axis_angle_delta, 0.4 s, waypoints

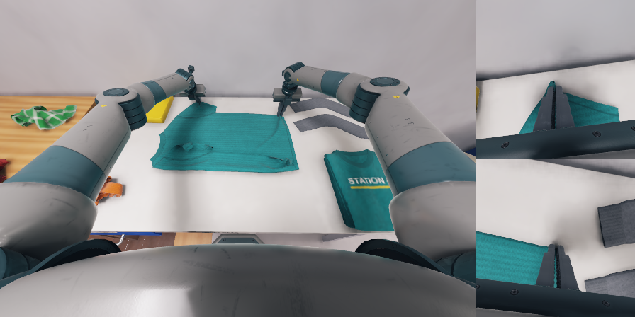R 822 -236 816, 17 -1 -98, 0 -100 1, 5. L 935 237 818, 55 0 -84, 0 -100 0, 4. Base. Head 0 57. Camera 125 0 1436, 54 0 -84, 0 -100 0

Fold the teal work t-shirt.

right position: 0.0 0.5 -0.4; rotation: 0.29 0.58 0.77 0.2; gripper: 0.6
left position: -0.1 0.0 -0.6; rotation: 0.23 0.97 0.04 0.4; gripper: 0.6
base: 0.0 0.0 0.0
head: -0.1 0.0
